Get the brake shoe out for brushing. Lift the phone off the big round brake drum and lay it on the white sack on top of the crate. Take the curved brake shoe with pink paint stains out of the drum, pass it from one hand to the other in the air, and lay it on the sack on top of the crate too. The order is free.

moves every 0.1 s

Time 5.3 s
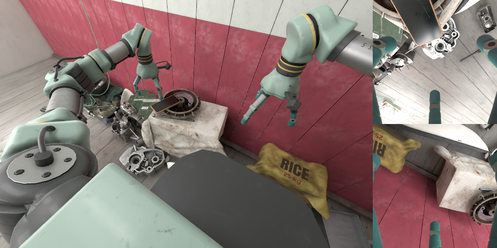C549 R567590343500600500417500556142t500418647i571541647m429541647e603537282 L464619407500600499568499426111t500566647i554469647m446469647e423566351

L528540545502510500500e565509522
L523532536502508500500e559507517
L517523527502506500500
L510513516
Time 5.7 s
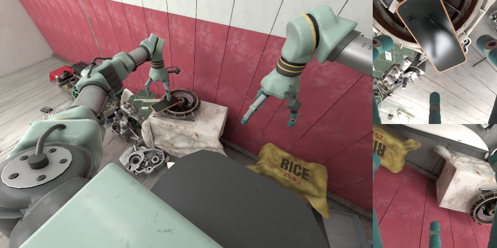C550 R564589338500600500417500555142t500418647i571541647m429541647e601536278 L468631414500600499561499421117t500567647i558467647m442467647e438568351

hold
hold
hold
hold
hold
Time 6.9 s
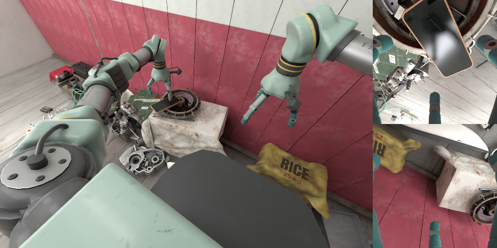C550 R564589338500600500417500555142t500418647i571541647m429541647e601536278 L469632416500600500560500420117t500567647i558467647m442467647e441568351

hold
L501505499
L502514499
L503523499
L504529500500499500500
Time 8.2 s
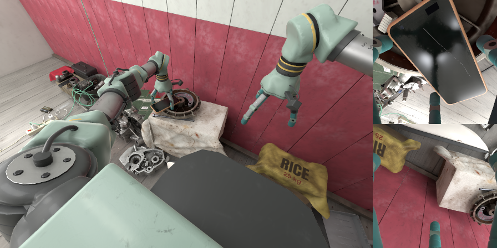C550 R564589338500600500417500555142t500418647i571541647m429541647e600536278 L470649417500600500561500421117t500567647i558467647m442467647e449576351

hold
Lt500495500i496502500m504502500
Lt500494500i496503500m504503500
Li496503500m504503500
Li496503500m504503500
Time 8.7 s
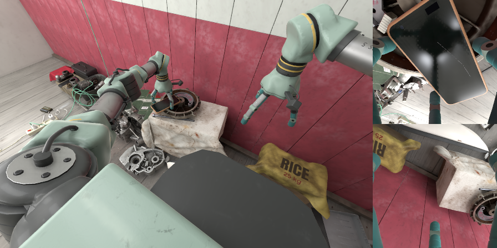C550 R564589338500600500417500555142t500418647i571541647m429541647e600536278 L470649417500600500561500421109t500561647i554469647m445469646e449576351

Li495502500m505503500
Lt500499500i495502500
Lt500498500i495503500m505503500
Lt500502500i496503500m505503500
Li500501500
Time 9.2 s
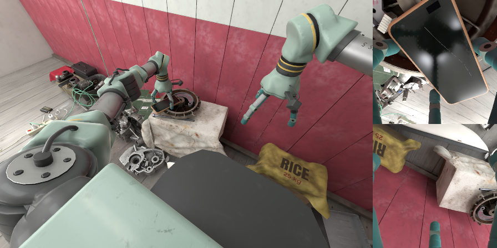C550 R564589338500600500417500555142t500418647i571541647m429541647e600536278 L470649417500600500561500421101t500561647i549471646m450471646e449576351

Li501500500m505503500
Lm505503500
hold
Lt500494500i496502500
Lt500486500i487508500m511507500
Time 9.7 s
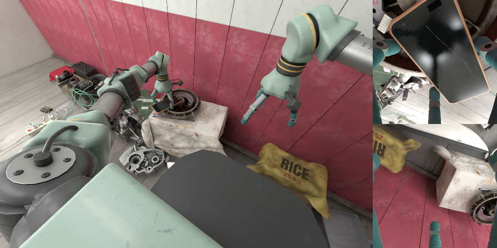C550 R564589338500600500417500555142t500418647i571541647m429541647e600536278 L470649417500600500561500421097t500562647i548472646m455473646e449576351

Lt500479499i479512498m519512497
Lt500479499i478513497m522515496
Lt500475498i482513496m522517495
Lt500474498i487514497m515517496
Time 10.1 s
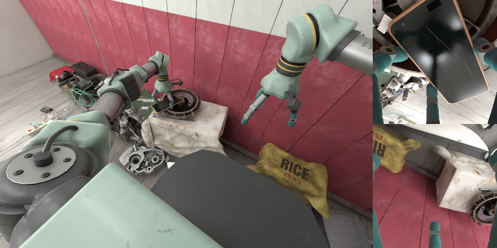C550 R564589338500600500417500555142t500418647i571541647m429541647e600536278 L470649417500600500561500421082t500560646i536474646m465474646e449576351

Lt500476498i491515497m511517496
Lm510519496
Li492516497
Li492517497m509520496
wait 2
L500488498i494516497m508520496
L501478497500498500500
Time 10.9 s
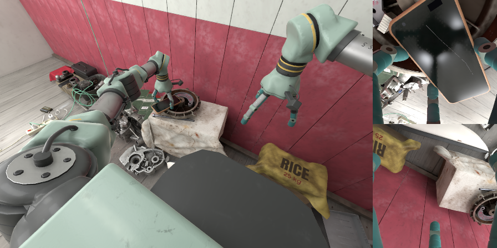C550 R564589338500600500417500555142t500418647i571541647m429541647e600536278 L470648417500600500561500421083t500561646i536475646m464476646e449576351

L506469493500491500500
L512468487500483500500i496516498m507520496
L519476481500474500500
L523485477500469500500
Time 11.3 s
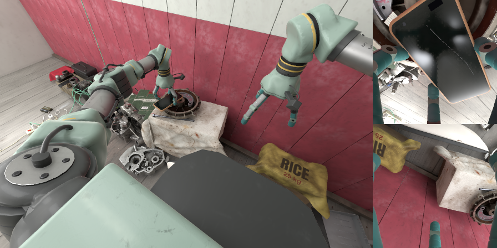C549 R567589343500600500417500556142t500418647i571541647m429541647e603537282 L478640419500600500574500433083t500562646i537476646m464476646e446573357

L525493475500466500500i497517498e495511496
L526497474500464500500e497511496
L527498474500464500500e500509497
L527498474500464500500e501507498
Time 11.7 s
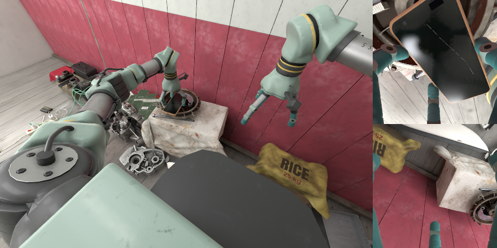C550 R564589338500600500417500555142t500418647i571541647m429541647e601536278 L483639406500600501594500467083t500562646i537477646m464476646e440576349

L527498474500464500500e502504499
L526499474500464499500e503506499
L526499474500464499500e505505500
L526498474499464499500e507504500
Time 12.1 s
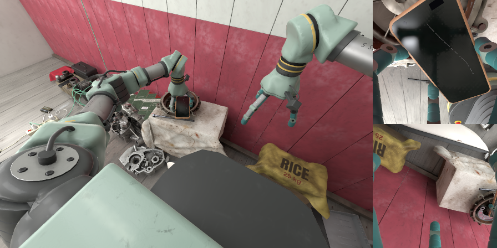C550 R564589338500600500417500555142t500418647i571541647m429541647e600536278 L491639398500600501600500506083t500562646i537477646m464476646e440577349

L527498475499464500500e509504500
L527498475499464500500e510504500
L527498475500464500500e511504501
L526498475500464500500e511505500
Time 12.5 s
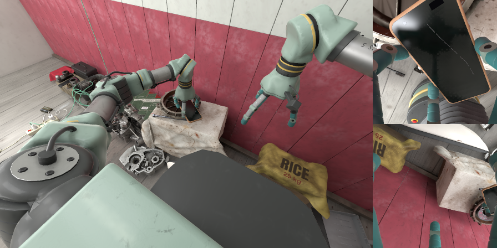C550 R564589338500600500417500555142t500418647i571541647m429541647e600536278 L500639390500600500590500544083t500562646i537477646m465476646e442578349

L526498474500464500500e513504501
L527499474500464500500e515504501
L527499474500464500500e515503501
L527498475500464500500e515502501
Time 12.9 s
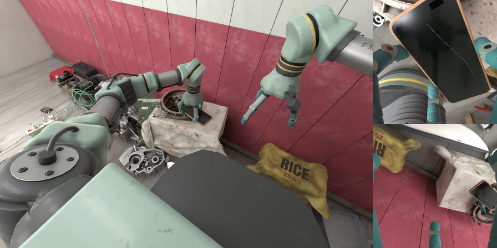C550 R564589338500600500417500555142t500418647i571541647m429541647e600536278 L507640383500600500569500572083t500562646i537477646m465476646e445579349

L526498475500464499500e516501502
L526501475500464499500e517503501
L523512478500468500500e517507499
L520523481500473500500e517514496
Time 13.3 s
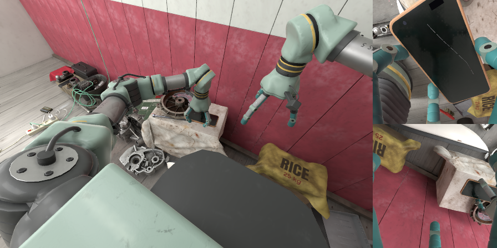C550 R564589338500600500417500555142t500418647i571541647m429541647e600536278 L516642375500600500533500595083t500562646i537477646m465476646e450580349

L513530487500482500500e514518494
L507529493
L502519497
L500509498
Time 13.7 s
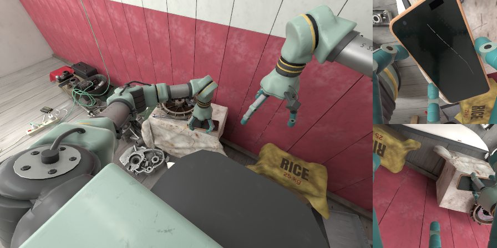C550 R564590338500600500417500555142t500418647i571541647m429541647e600536278 L518651373500600500521500598083t500562646i537477646m465476646e453585348

hold
hold
hold
L502501499500505500500
L504504500500510500500
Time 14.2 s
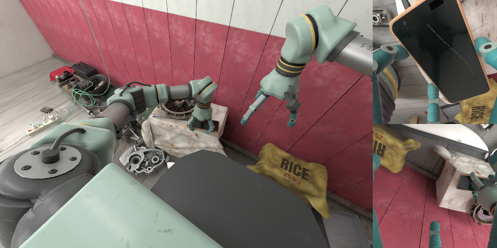C550 R564590338500600500417500555142t500418647i571541647m429541647e600536278 L519652373500600500522500598083t500562646i537477646m465476646e453586347

L506507500500516500500
L507508501501519500500
L507509500501521500500
L507509500501522500500
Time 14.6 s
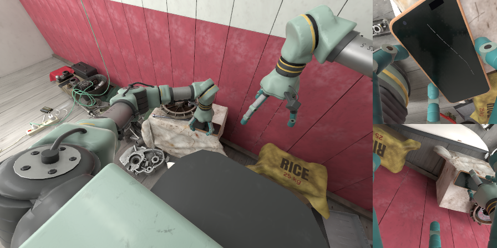C550 R564590338500600500417500555142t500418647i571541647m429541647e600536278 L521655373500600500540500592083t500562646i537477646m465476646e456586347

L507508500500521500500
L506507501500519500500
L504507500500513500500
L502508500
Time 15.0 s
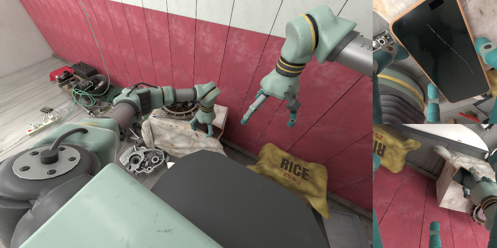C550 R564590338500600500417500555142t500418647i571541647m429541647e600536278 L523658373500600500559500581083t500562646i537477646m465476646e458586347

L501508499501503499500i498516498
L500508499
L500505499
hold
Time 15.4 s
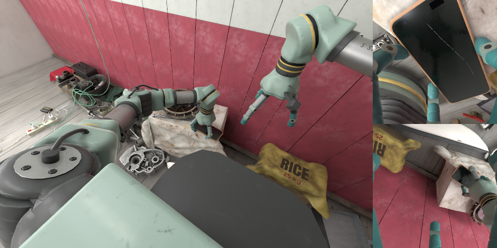C550 R564590338500600500417500555142t500418647i571541647m429541647e600536278 L523661373500600500561499579083t500562646i538477646m465477646e459588347

L500499499500500500500
hold
L500498499
hold
Lt500486501i497505500m505507499
Lt500499500i500500501m501500500
Lt500502500i501499500m499499500
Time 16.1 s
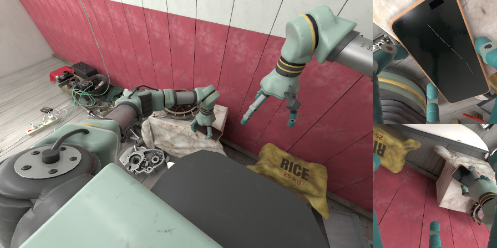C550 R564590338500600500417500555142t500418647i571541647m429541647e600536278 L523662373500600500561500579084t500563646i538476647m465475646e459588347

Lt500503500i503500500m497500500
Lt500503500i504499499m495500500
Lt500505500i512495500m487496500
Lt500510500i518491500m476490500
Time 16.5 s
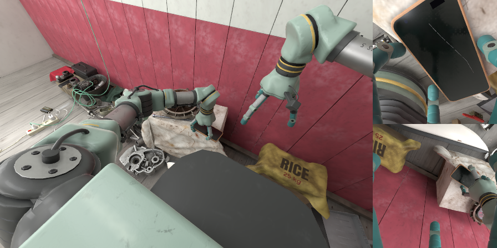C550 R564590338500600500417500555142t500418647i571541647m429541647e600536278 L523661373500600500561500579099t500569646i545473647m457473646e459588347

Lt500505500i515492500m481492500
L500499499t500499501i509496500m490495500
Lt500493501m498500500
Li501500500
Lt500496500
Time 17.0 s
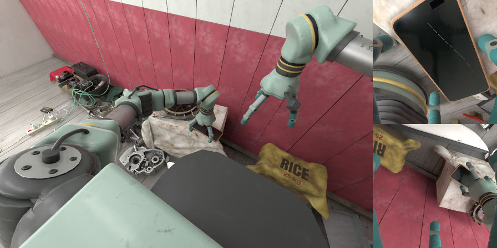C550 R564590338500600500417500555142t500418647i571541647m429541647e600536278 L523661373501600500561499579117t500568647i557467647m443467647e459588347

L500496499t500497500
L500490499t500497500
L500483499
L500477499t500499500
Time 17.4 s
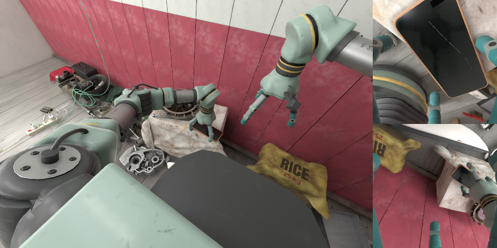C550 R564590338500600500417500555142t500418647i571541647m429541647e600536278 L523660373500600500561500579116t500565647i557467647m443467647e458587347

L500475500
L500476500t500501500
L500482499
L500488499
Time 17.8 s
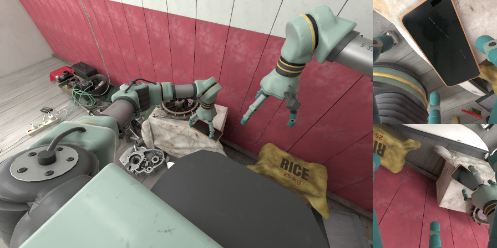C550 R564590338500600500417500555142t500418647i571541647m429541647e600536278 L523652373501600500561499579116t500566647i557467647m443467647e457583349

hold
hold
hold
hold
L500488499t500492500i493504500m507504500
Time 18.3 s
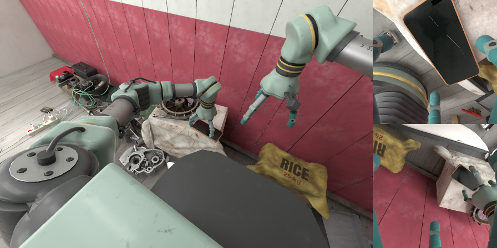C550 R564590338500600500417500555142t500418647i571541647m429541647e600536278 L523651373500600500561500579116t500566647i557467647m443467647e457583349

L500477500t500488500i490505500m510506500
L499463503500502500500i490505500m510506500
L496457507501505500500t500493500i490506500m510506500
L490464519502512499500i490506500m510506500
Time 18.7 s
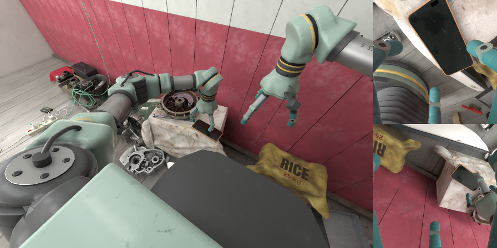C550 R564590338500600500417500555142t500418647i571541647m429541647e600536278 L522641375501600501563499578089t500554647i545474647m455474647e456577351

L485476530504519498500t500497500i490506500m510506500
L482489539504523498500t500495500i490506500m510506500
L480497543505525498500t500492500i490506500m511506500
L480502543505526498500t500489500i489506500m511506500
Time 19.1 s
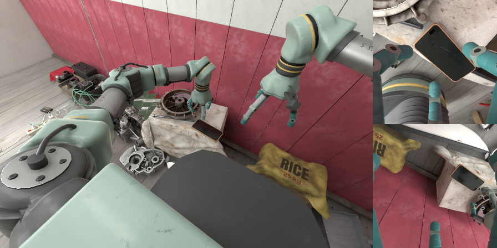C550 R564590338500600500417500555142t500418647i571541647m429541647e600536278 L517638387503600504580495560067t500547647i534481647m467481647e453572352

L480503543506526497500t500488500i489506500m511506500
L480503543506526497500t500488500i489506500m511506500
L480503543506525497500t500488500i495503500m505503500
L480503543506525497500t500488500i495503500m505503500
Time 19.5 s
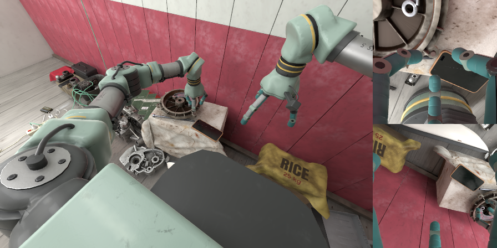C550 R564590338500600500417500555142t500418647i571541647m429541647e600536278 L510639401508599508593489534041t500532647i524486647m477487647e451571352

L480503542506525497500t500499500i497502499m503502499
L482503538505523498500t500495498i489507496m511506496
L485502531505519498500t500497500i499501500m501500500
L490500520503513499500t500491498i493504497m507504497
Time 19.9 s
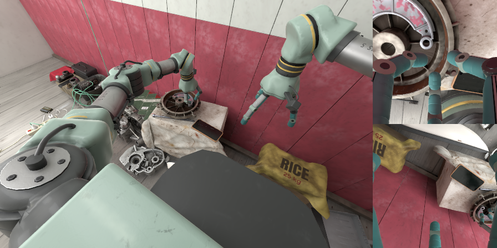C550 R564590338500600500417500555142t500418647i571541647m429541647e600536278 L505641413513599511598485510028t500526646i518490645m483490645e453571352

Lt500499501i503498502m496498502
Lt500499500i499500500m501501500
Lt500500501i504498502m496498502
L500498499501500500500m497498501
hold
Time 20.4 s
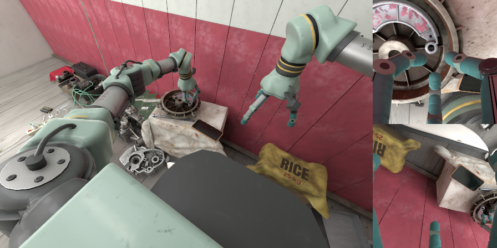C550 R564590338500600500417500555142t500418647i571541647m429541647e600536278 L504641415514598511599485506028t500524646i519489646m481489646e454571352

hold
Li501499500
L500503499501501501500
L500510499503503501500
